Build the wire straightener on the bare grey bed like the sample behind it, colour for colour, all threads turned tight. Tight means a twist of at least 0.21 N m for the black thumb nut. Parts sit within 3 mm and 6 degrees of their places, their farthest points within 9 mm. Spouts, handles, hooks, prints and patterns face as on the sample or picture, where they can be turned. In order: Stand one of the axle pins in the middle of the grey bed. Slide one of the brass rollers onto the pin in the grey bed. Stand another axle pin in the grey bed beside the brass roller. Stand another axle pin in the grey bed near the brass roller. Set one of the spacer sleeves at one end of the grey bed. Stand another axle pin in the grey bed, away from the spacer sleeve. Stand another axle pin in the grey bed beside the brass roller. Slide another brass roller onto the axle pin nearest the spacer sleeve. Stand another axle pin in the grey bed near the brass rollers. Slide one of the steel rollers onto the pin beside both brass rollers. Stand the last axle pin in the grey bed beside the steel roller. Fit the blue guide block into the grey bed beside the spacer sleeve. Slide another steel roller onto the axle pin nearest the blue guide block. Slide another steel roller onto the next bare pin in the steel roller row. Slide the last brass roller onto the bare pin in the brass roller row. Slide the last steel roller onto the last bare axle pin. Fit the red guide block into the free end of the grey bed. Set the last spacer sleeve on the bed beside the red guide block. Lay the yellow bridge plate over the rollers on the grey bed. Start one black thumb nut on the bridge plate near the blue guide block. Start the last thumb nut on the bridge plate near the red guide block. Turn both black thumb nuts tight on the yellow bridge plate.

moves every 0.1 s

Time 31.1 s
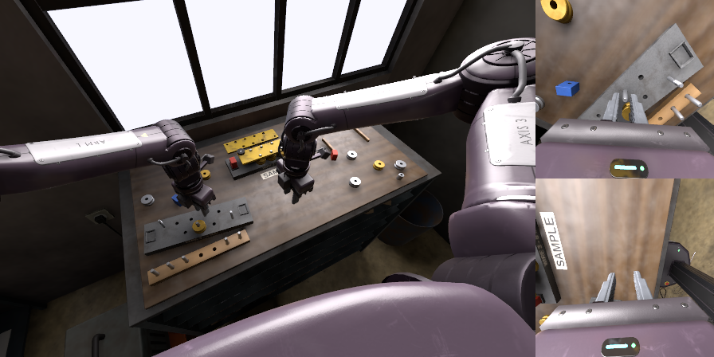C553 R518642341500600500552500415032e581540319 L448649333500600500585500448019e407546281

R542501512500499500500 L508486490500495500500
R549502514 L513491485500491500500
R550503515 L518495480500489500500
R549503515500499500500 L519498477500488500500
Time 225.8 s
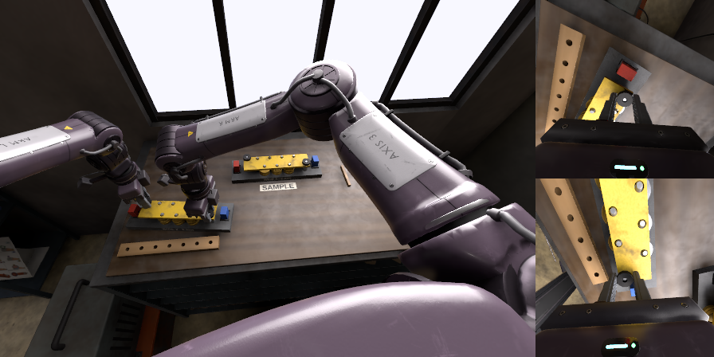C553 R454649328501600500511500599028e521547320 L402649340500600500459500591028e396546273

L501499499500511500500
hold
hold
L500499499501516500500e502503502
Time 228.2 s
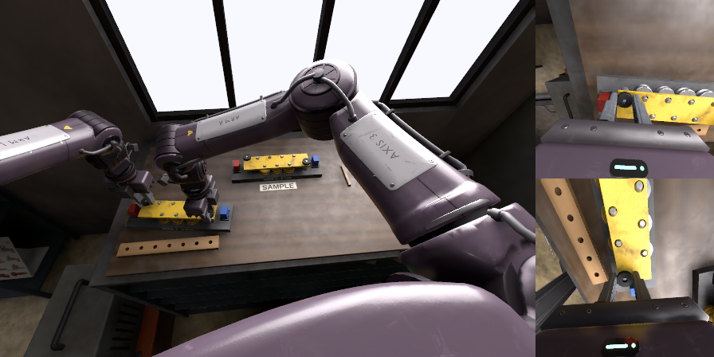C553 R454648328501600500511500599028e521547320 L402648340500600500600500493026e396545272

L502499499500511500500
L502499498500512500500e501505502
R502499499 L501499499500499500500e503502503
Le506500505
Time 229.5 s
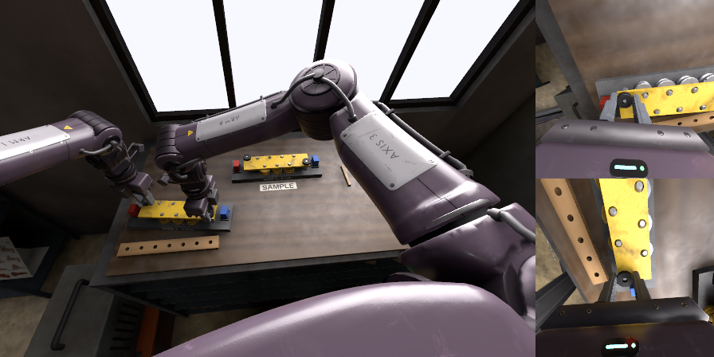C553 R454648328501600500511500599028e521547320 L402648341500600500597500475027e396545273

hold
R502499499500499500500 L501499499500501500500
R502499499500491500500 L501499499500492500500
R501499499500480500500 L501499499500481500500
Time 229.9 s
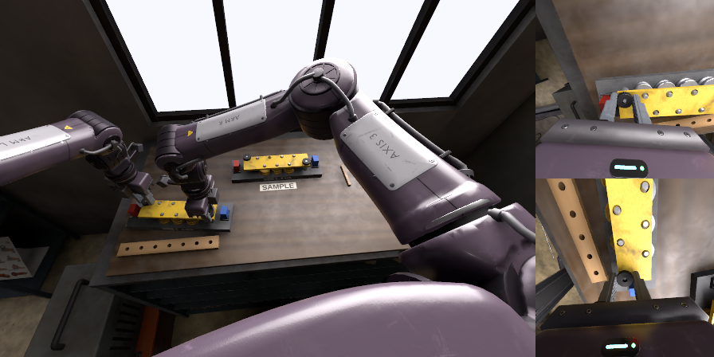C553 R454648329501600500501500600028e521546320 L402648341500600500599500484027e396546273

R501499499500468500500 L501499499500469500500
R501499499500459500500 L501499499500459500500
R502499499500454500500 L501499499500451500500
R501499499500449501500 L502499499500449500500
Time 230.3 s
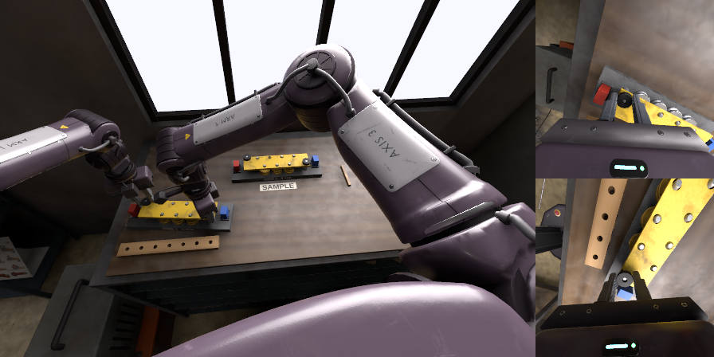C553 R454648329501600500442500581029e519541319 L402648341500600500589500545026e395550272

R501499499499454500500 L502499499500454500500
R502499500500463500500 L502499499500463500500
R502499500500477500500 L502499499500478500500
R501499500500491500500 L502499499500492500500
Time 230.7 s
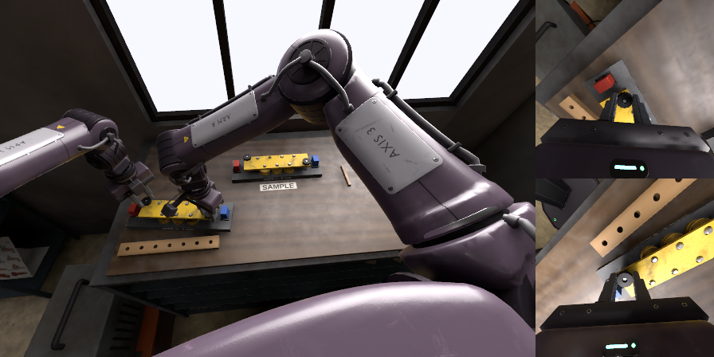C552 R454648329501600500412501547027e517537317 L402648341500600500560500580026e394553271

hold
hold
R501498500500485501500 L503499499500486500500
R501498500500473501500 L503499499500474500500
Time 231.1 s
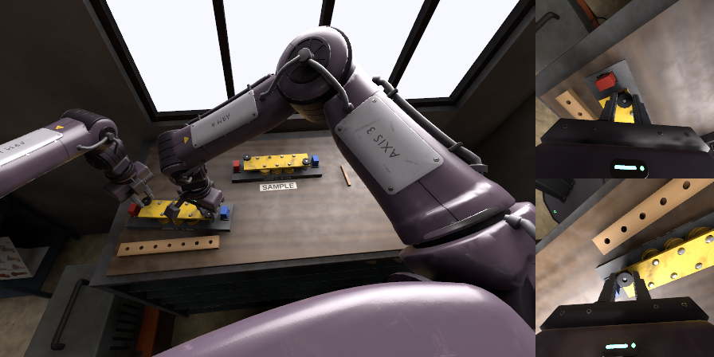C552 R454648329501600500408501539028e516536317 L402648341500600500552500585026e394554271

R501498499500480500500 L503499499500481500500e504501505
R501499499500492500500
hold
hold
R501499499500500500510
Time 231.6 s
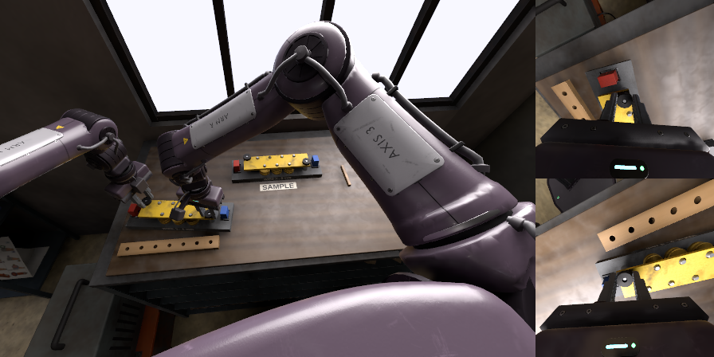C552 R454648329501600500402501522028e515535316 L402648341500600500537500593026e394554271

R501499499500500500507
hold
hold
R502499499
hold
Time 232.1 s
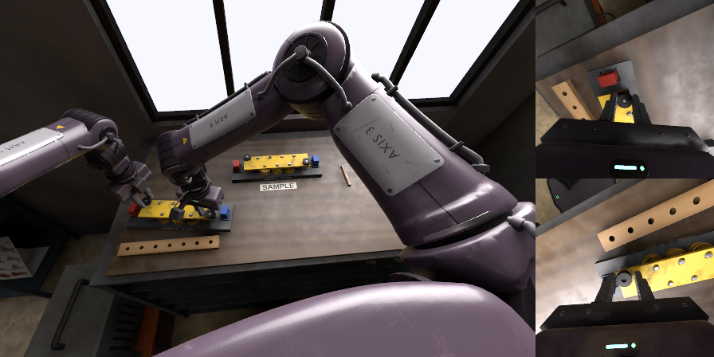C552 R454648329501600500402501522035e515534316 L402648341500600500537500593026e394554271

R502499499500512500500
R502500499500534500500
R502500500501549501500
R502499500501553500500
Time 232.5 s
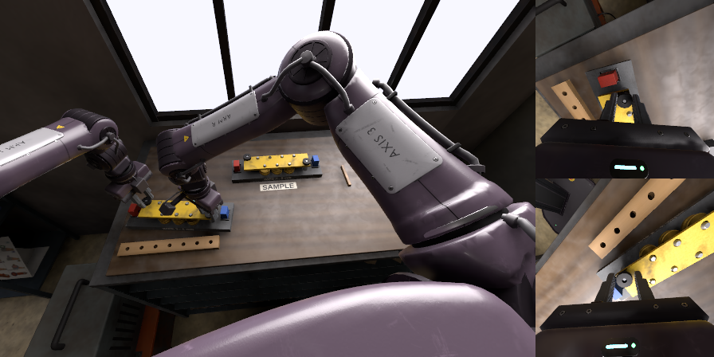C552 R454648329500600500421500562035e518538318 L402648341500600500537500593026e394554271

R502499499500554500500
R502500499500553500500
R502500500501553500500
R501499500501554500500
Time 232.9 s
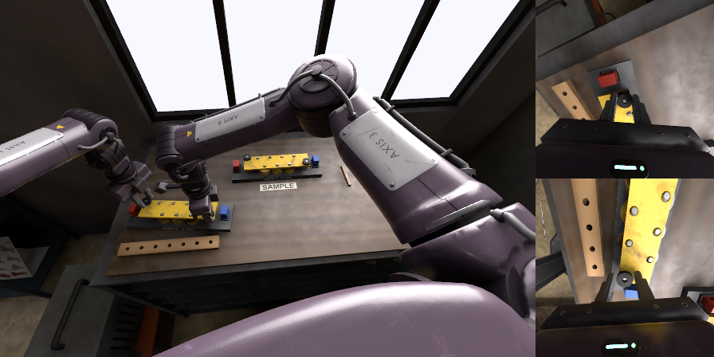C552 R454648329501600500492500600035e521546320 L402648341500600500537500593026e394554271

R501499499500553500500
R502499499500553500500
R502499499501554500500e500506499
R502500499501554500500e497500499
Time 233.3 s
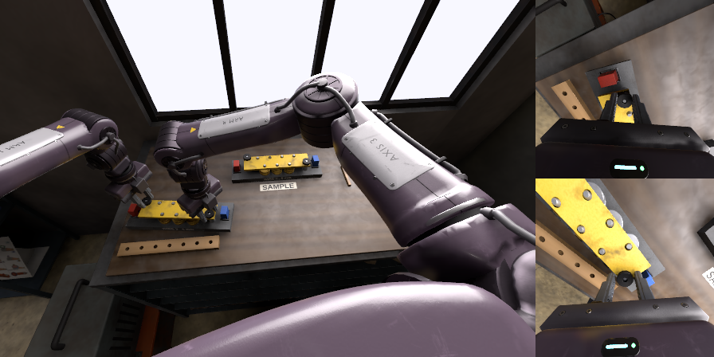C553 R454648329501600500568500573035e522551321 L402649340500600500537500593026e394554271

R501499499501553500500e496499499
R501499499500553500500e497501500
R502499499500553500500e498503500
R502499499501554500500e499502498
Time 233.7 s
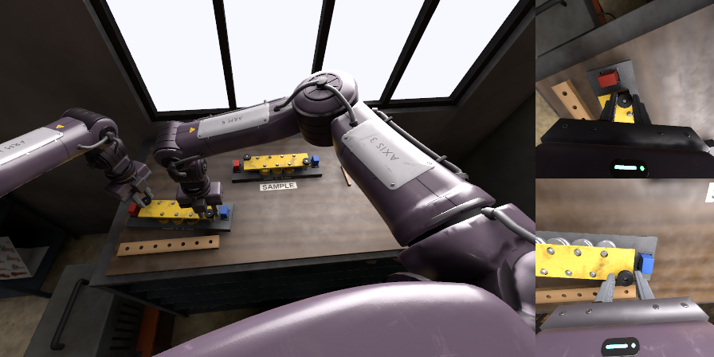C552 R454648329501600500600499500035e523551321 L402648341500600500537500593026e394554271

R502500499501542500500
R502500499500519500500
hold
hold
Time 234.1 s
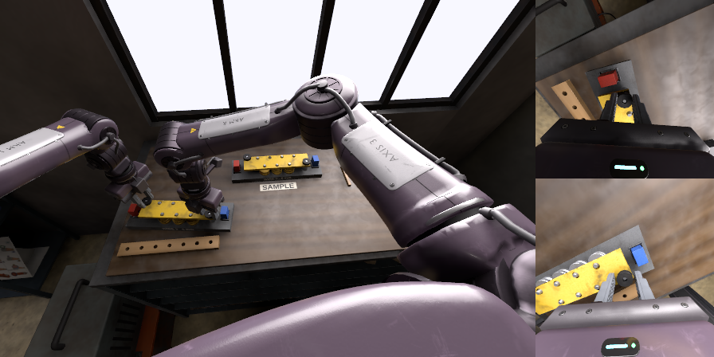C552 R454648329501600500593499463035e523552321 L402648341500600500537500593026e394554271

R501499499500500500465
hold
hold
hold
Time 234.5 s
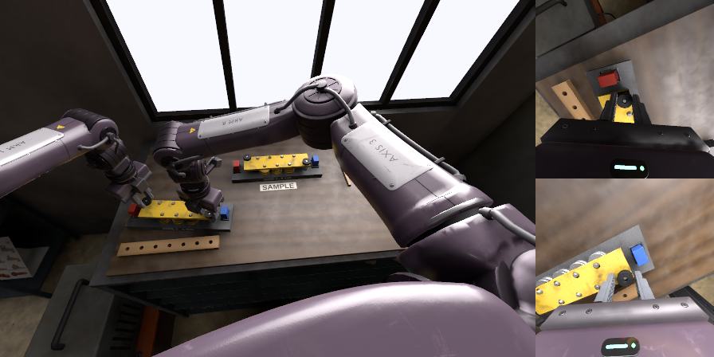C552 R454648329501600500593499463031e522552321 L402648341500600500537500593026e394554271

hold
hold
hold
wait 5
R501499500500488501500
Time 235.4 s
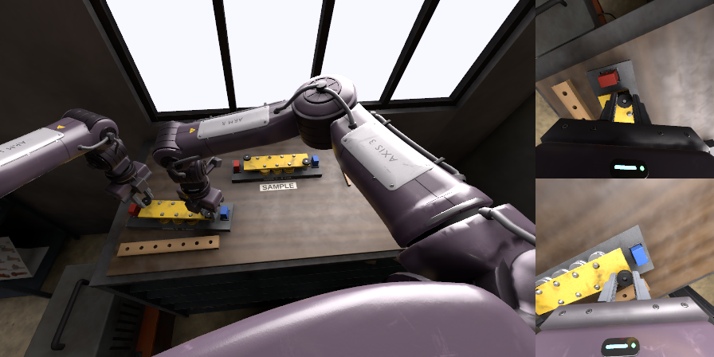C552 R454648329501600500593499465028e522552321 L402648341500600500537500593026e394554271

R501499500500469501500e496491498
R501499500500455501500
R501499499500450501500
R501499499500450500500
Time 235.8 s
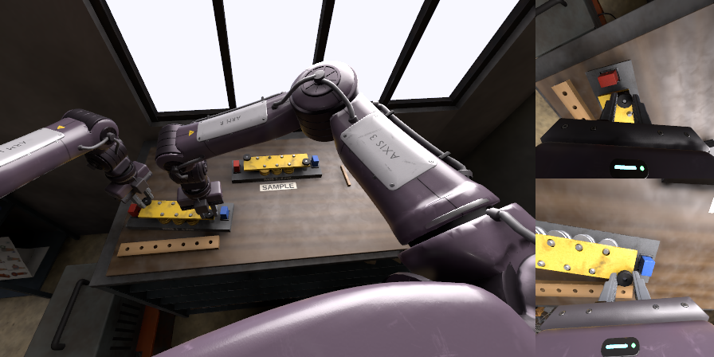C552 R454648329501600500595500530028e521547321 L402649341500600500537501593026e394554271

R501499499500452500500e490486494
R501499498500451500500
R501499498499451500500
R501499499499451500500
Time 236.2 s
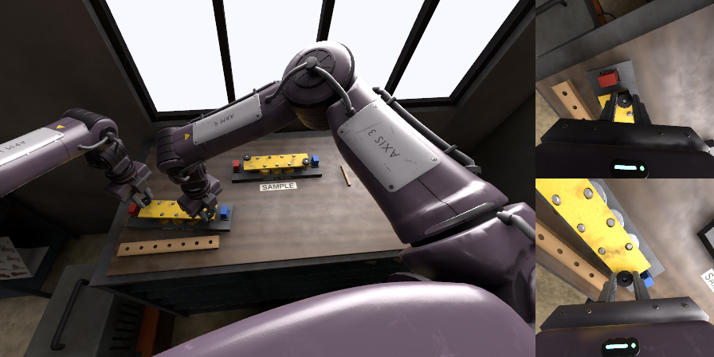C552 R454648329501600500550500586027e518541318 L402648340500600500537501593026e394554271

R501499499500451500500
R502498498500462500500e496496497
R502499499500481500500
hold
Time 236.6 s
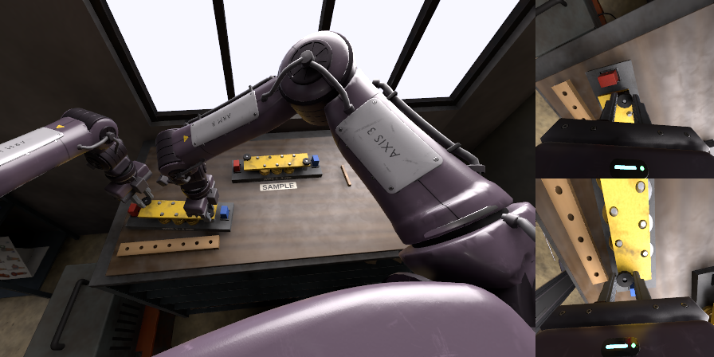C553 R454648329501600500509500600028e517537317 L402648340500600500537500593026e394554271

R502499499
hold
R502499499500498501500
R502499499500493501500
R502499499500489500500
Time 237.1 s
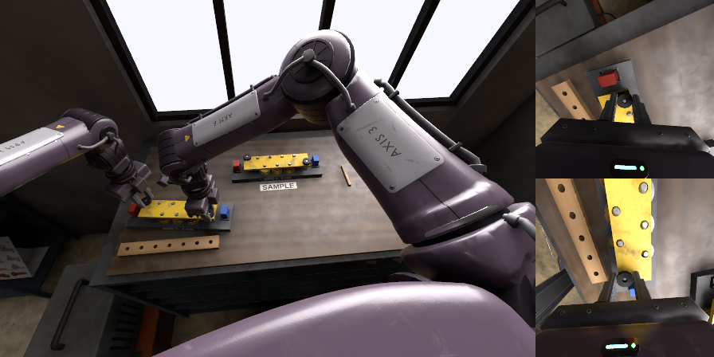C552 R454648329500600500504500600028e517537317 L402648340500600500537500593026e394554271

R501499499500488500500
R501499499500488500500
R502499499500489500500e499506501
R502499499500489500500
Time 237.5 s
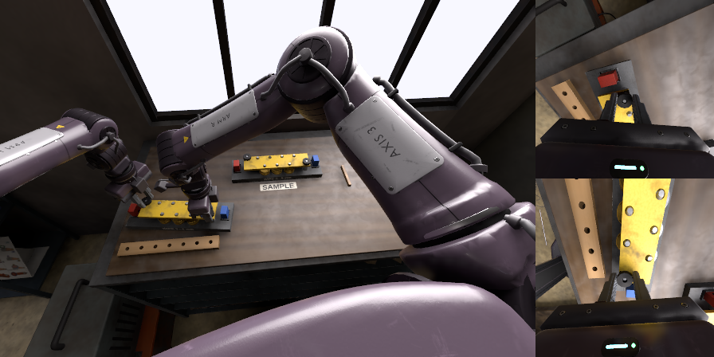C552 R454648329501600500486500599027e517537317 L402648341500600500537500593026e394554271

R502499499499489500500
R502499499500489500500
R502499499500489500500
R502499499500487500500e498504500
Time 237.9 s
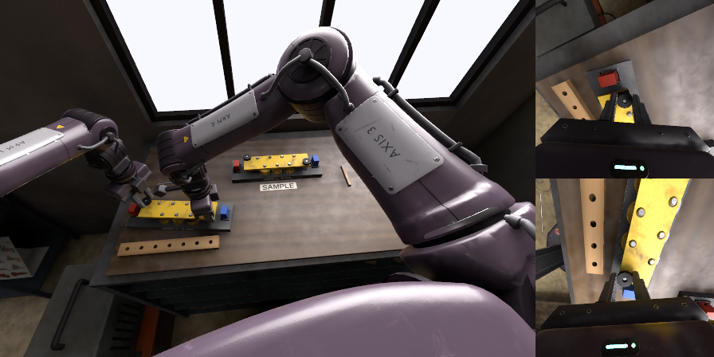C552 R454648329501600500471500596027e517536317 L402648341500600500537500593026e394554271

R501499499500487500500
R501499499500487500500e500505501
R502499499500487500500
R502499499500487500500
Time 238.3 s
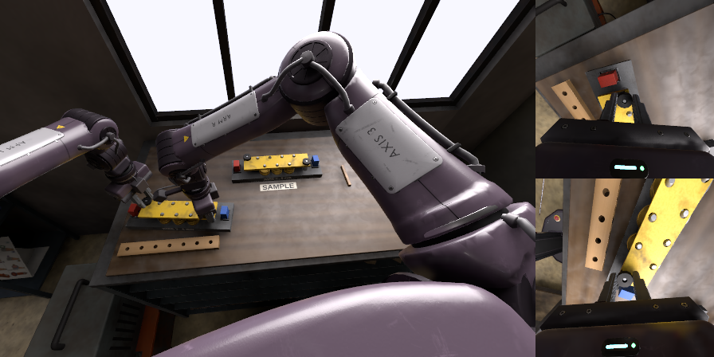C552 R454648329501600500454500589028e517537317 L402648341500600500537500593026e394554271

R502499499500487500500
R501499499500488501500
R502499499500488501500e500504501
R502499500500488500500
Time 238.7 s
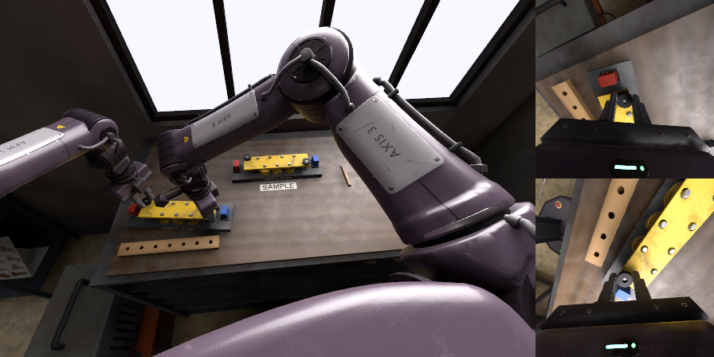C552 R454648328500600500439500579028e517537317 L402648341500600500537500593026e394554271

R502499500500488500500
R502499500500488500500
R502499500500488500500e498504500
R501499499500488500500e500509502
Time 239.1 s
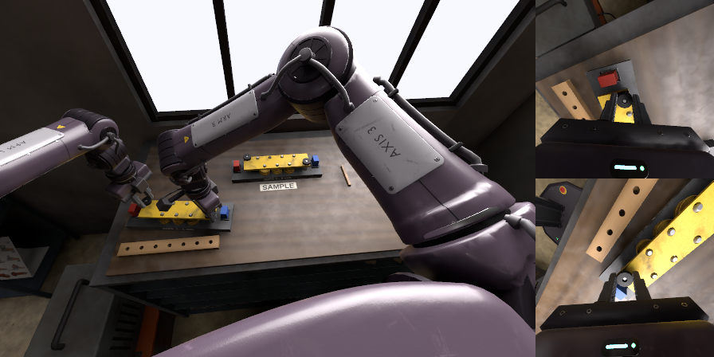C552 R454648329501600500426500567028e517537317 L402648341500600500537500593026e394554271

R501499499500489500500
R501499500500489500500
R501499500500489500500
R501499500500489501500
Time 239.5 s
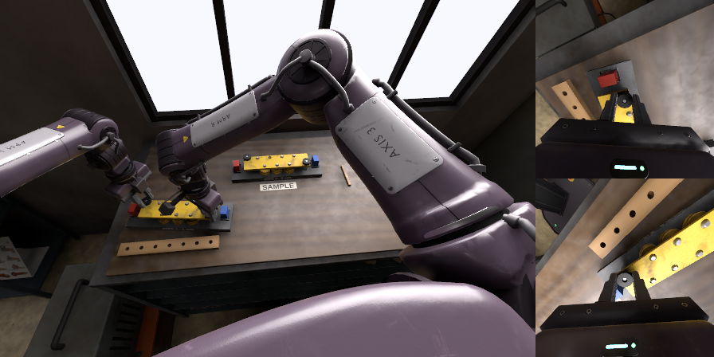C552 R454648328501600500415501553027e517537317 L402648341500600500537500593026e394554271

R502499500500489501500
R502499500500489500500
R501499500500488500500
R501499500500487500500
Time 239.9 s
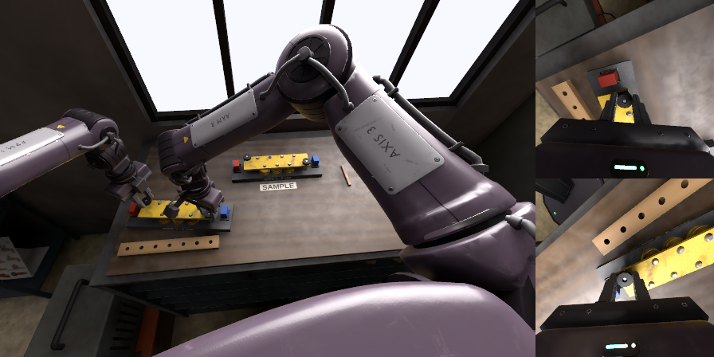C552 R454648329501600500409501541027e516535316 L402648341500600500537500593026e394554271

R501499500500487500500
R501499500500487500500
R501499499500488501500
R501499499500488501500
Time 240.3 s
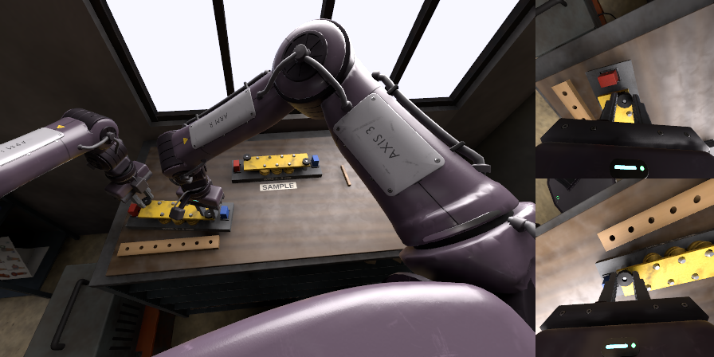C552 R454648329501600500403501523027e515534315 L402648341500600500537501593026e394554271

R501499499500488500500
R501499499500492500500
R501499499500497501500
hold
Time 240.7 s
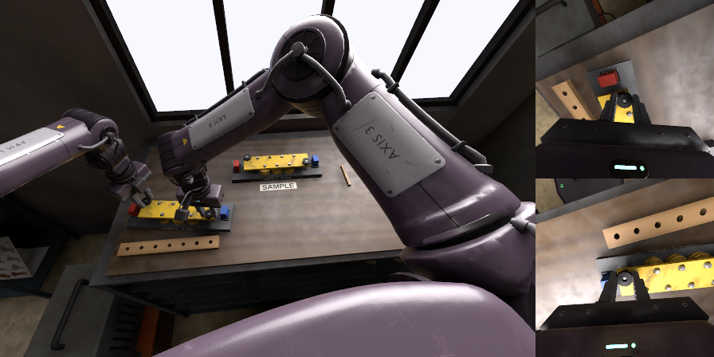C552 R454648329501600500400501508026e515533315 L402648341500600500537501593026e394554271

R501499499500500500500
hold
hold
R501499499500523500500 L503499499500506500500
R501499499500546500500 L503499499500512500500
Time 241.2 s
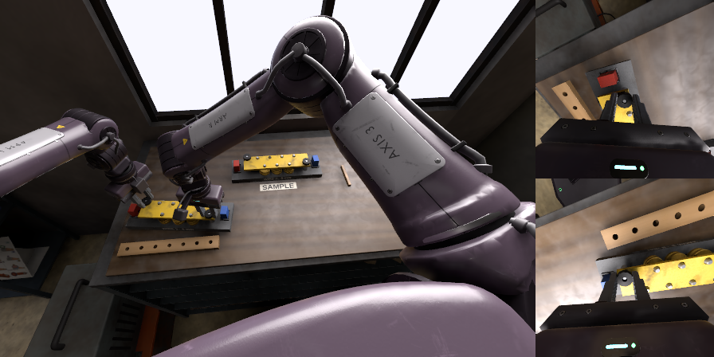C552 R454648329501600500403501522026e515534315 L402648341500600500540501592026e394553271

R501499499501553500500 L503499499500515499500
R501499499501554500500 L503499499500516499500
R501499499501554501500 L503499499500515500500
R501499499500554501500 L503499499501515500500
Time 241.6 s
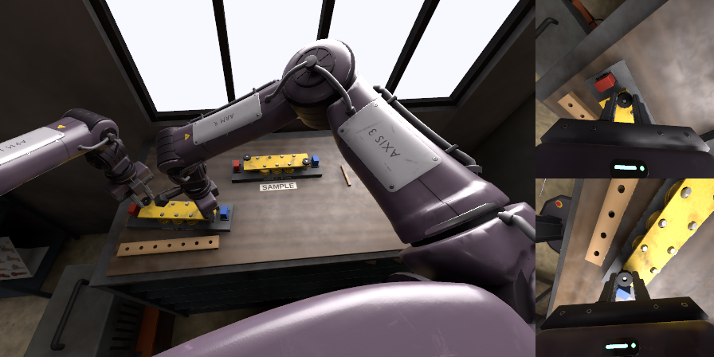C553 R454648329501600500440501580026e519541319 L402648340500600500557500582026e394552271

R501499499500554500500 L503499499501516500500
R501499499501554500500 L502499499500515500500
R501499499501554501500 L502499499500515500500
R501499499501554501500 L502499499500515500500
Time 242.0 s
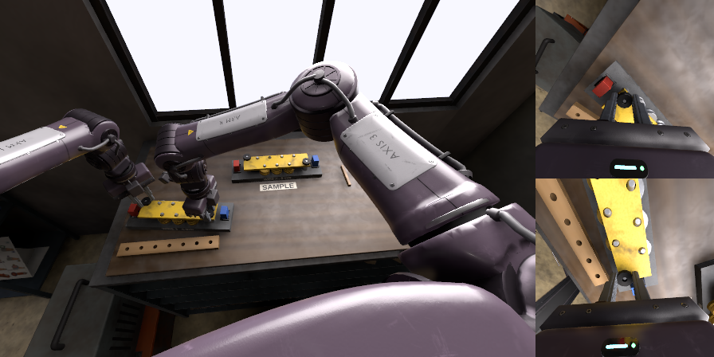C553 R454648328501600500528500596026e522548321 L402648341500600500576500565026e394551271

R501499499501554500500e500511501 L502499499500515500500
R501499499501554500500e498505500 L502499499500515500500
R501499499501554500500e497502499 L502499499500515500500e505500504
R501499499501554500500e497500499 L502499499500515500500
